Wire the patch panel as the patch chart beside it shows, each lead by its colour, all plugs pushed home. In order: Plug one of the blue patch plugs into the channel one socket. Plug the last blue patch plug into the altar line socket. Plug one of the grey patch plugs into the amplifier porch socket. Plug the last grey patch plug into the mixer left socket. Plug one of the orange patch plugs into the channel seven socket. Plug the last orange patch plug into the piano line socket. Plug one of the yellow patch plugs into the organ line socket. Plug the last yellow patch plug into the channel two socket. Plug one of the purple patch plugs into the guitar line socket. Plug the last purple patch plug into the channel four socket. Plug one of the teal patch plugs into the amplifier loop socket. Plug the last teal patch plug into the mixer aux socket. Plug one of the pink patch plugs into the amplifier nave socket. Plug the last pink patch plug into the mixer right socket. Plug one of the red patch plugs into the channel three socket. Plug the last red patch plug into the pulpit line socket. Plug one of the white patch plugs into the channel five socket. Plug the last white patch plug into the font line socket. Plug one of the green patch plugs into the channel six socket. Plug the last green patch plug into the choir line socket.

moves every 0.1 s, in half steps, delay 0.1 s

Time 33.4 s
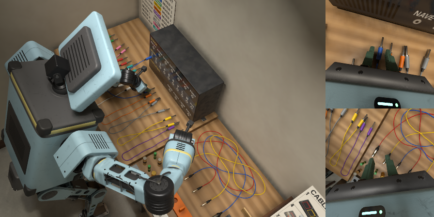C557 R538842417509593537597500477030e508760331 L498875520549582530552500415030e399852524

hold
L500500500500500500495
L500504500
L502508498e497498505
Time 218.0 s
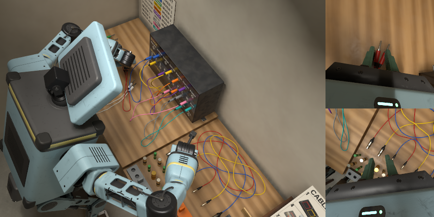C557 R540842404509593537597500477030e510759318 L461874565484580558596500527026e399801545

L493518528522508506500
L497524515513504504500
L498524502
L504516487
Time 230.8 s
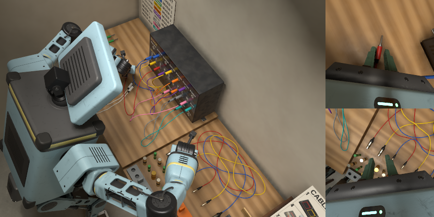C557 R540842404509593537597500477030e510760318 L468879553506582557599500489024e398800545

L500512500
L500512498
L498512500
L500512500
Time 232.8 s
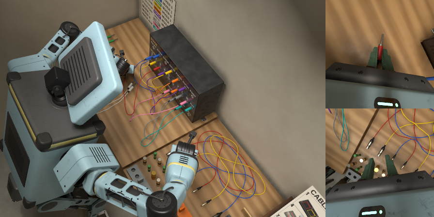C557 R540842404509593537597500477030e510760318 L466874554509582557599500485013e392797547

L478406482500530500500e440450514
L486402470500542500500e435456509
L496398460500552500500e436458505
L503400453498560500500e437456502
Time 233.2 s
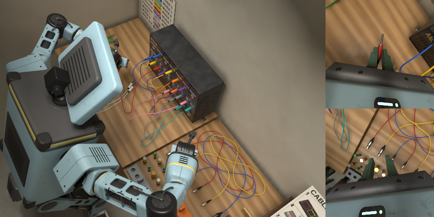C557 R540842404509593537597500477030e510759318 L461853549524581553592499460013e378787549

L516402450498562500500
L530408455500560500500
L544428467500548500500
L553454481500534500500
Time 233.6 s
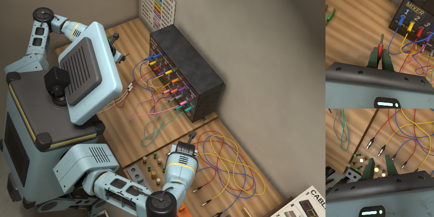C557 R540842404509593537597500477030e510760318 L465833539544581538566500425013e371781549

L565472499500524498500
L570482514500516498500
L569496527500508498500e547494499
L564506534e548494496
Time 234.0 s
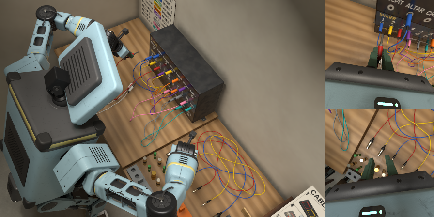C557 R540842404509593537597500477030e510760318 L477828539549582531554500416013e378779549

L558510533502502500500
L549510529
L526508519500500500500
hold
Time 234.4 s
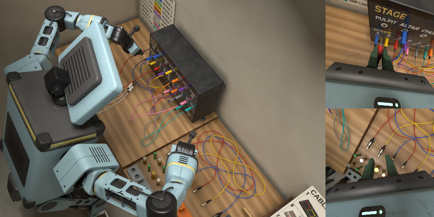C557 R540842404509593536597500477030e510760318 L491830546550581530552500414013e388779548

L500498500
hold
hold
L505502503
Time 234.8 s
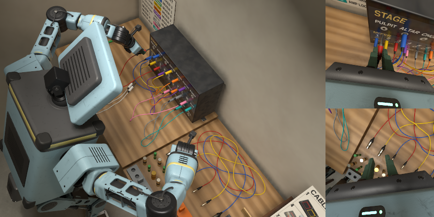C557 R540842404509593537597500477030e510760318 L491829546550581530552500415013e388779548

L509502506
L512502508
L516500509
L521500512
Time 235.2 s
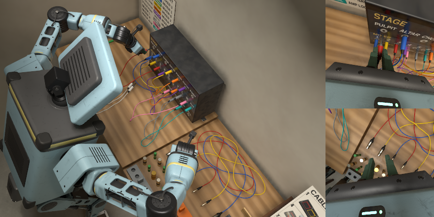C557 R540842404509593537597500477030e510760318 L493830548550581530552500415013e390779548

L523500514
L523500514
L524500516
L526500517
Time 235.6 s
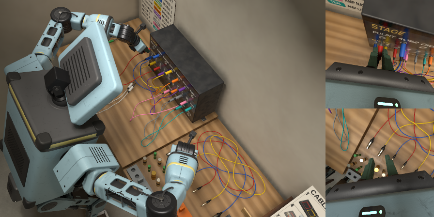C557 R540842404509593537597500477030e510760318 L497830550550582530552499415013e395780547

L526500519
L526500519
L522500516e511492496
L515500511e505492497
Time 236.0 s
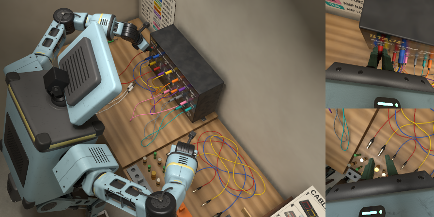C557 R540842404509593537597500477030e510760318 L501830552549582529552499414013e398779546

Le506502499
L507500507
L503500504
L500500502
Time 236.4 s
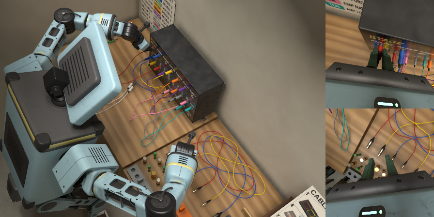C557 R540842404509593537597500477030e510760318 L501830552549582529552500414013e397779546

hold
hold
L502500502502500498517
hold
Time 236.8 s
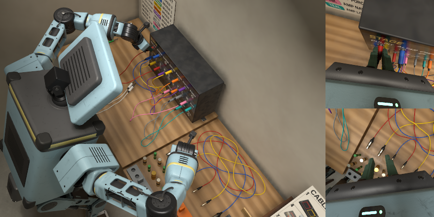C557 R540842404509593537597500477030e510760318 L501830552550582529552499414013e397780547

hold
hold
L498496498500500500488
L486476493
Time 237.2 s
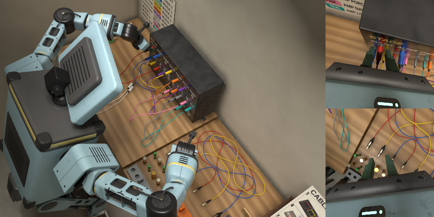C557 R540842404509593537597500477030e510760318 L501830553550581530552500414029e396780547

L470456482498498502508
L445458462495498507500e466474505
L425474444491498514500e462474504
L412500430488498521500e460488506
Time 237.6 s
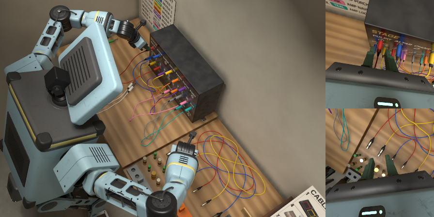C557 R540842404509593537597500477030e510760318 L495823548548582529552499415029e392776547

L408520421486498523500e464496505
L408544417485496526500e476504503
L419538414486494521500
L425564411486494521500
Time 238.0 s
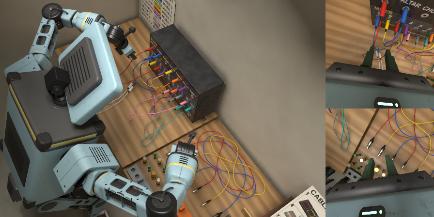C557 R540841404509593537597500477030e510759318 L476825532535591522554500416029e384774548

L437570411487494519500
L451564420491494514500
L461560430492494512500e528514498
L465564429492492512500
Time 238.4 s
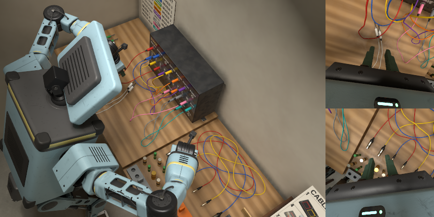C557 R540842404509593537597500477030e510759318 L461840512521597515559500419029e387779548

L465570426492492512493
L465566427492494510500
L465564436492494510500
L472564455494496509500
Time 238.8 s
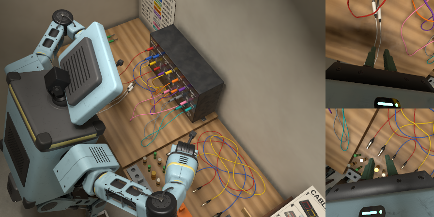C557 R540842404509593537597500477030e510760317 L454853499513598511562500422022e394784547

L480568473493498507500e519534492
L491570487495498505500e513532493
L497564496e509532494
L498540500498500502500
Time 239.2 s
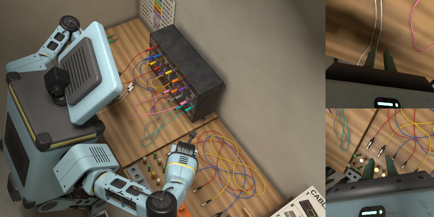C557 R540842404509593537597500477030e510759318 L450869492507599507564501424022e400794545

hold
hold
hold
L496510499500498500496
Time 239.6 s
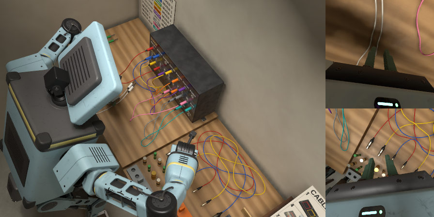C557 R540842404509593537597500477030e510759318 L450873492507600506564501423022e400795545

L489522498500496500493
L485528499500496500500
L485526499498496498500
L492516500
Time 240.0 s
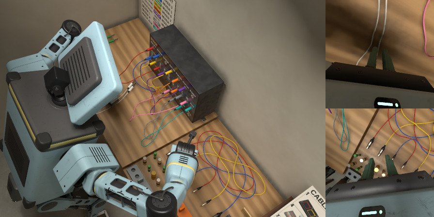C557 R540842404509593537597500477030e510760318 L448877491507600506566500425015e399797545

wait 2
L500500500
L500504500
L500508500
L500512500500500502500
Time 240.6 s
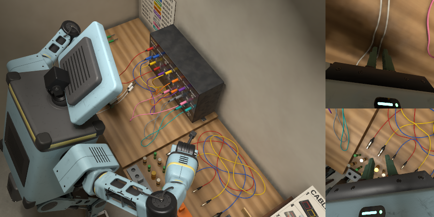C557 R540842404509593537597500477030e510760318 L447879491507600506567499426015e398799545

L500512498
L500512498
L498512500
L498512502
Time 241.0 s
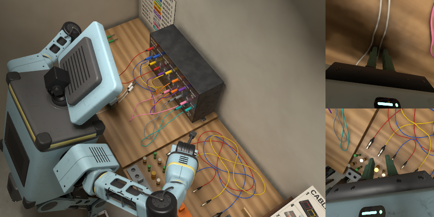C557 R540842404509593537597500477030e510760318 L447881491506600506567500426015e398800545

L500512502
hold
L500500500
hold
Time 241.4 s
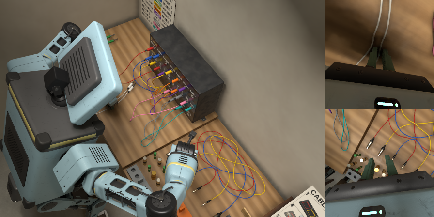C557 R540842404509593537597500477030e510759318 L447882491507600506567500426015e398801545

hold
hold
hold
hold
L500500500500500500485
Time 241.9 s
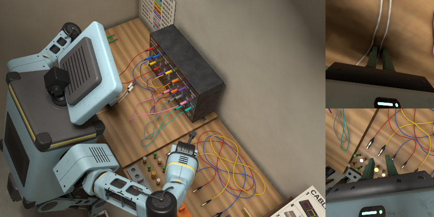C557 R540842404509593537597500477030e510760318 L447882491506600506567500426015e398801545

hold
hold
hold
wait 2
L497496476500492500500
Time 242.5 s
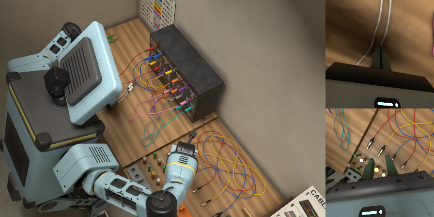C557 R540842404509593537597500477030e510760318 L447882491506600506567500426003e398801545

L492492453500484502500
L489492437498480502500
L489494433498478502500
L489498435498476502500
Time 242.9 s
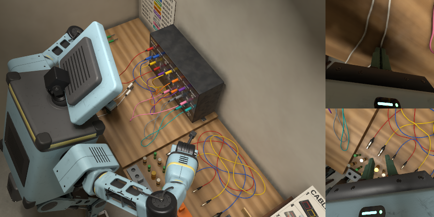C557 R540842404509593537597500477030e510759318 L445881479504600506577500436003e406805541

L488502439498478502500e543526473
L489506443498480500500e539526472
L492506449498482500500
L496504468
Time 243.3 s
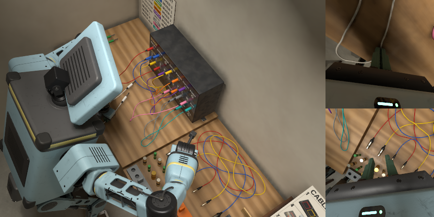C557 R540842404509593537597500477030e510759318 L443882468503600505585500447003e413810537

hold
hold
L498500500
hold
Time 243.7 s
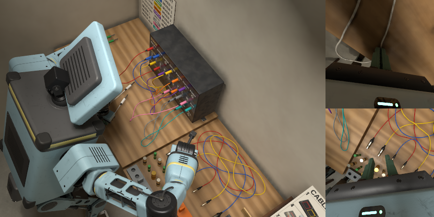C557 R540842404509593537597500477030e510759318 L443882466502600505586500449003e415812534

hold
L500500500500498500513
hold
L500500500500500500500
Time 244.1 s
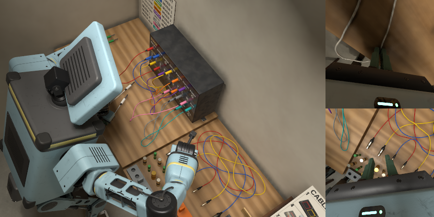C557 R540842404509593537597500477030e510759318 L443882465502600505587500450017e415812534

hold
L500500500500500500508
L500484500
L502462502500500500505
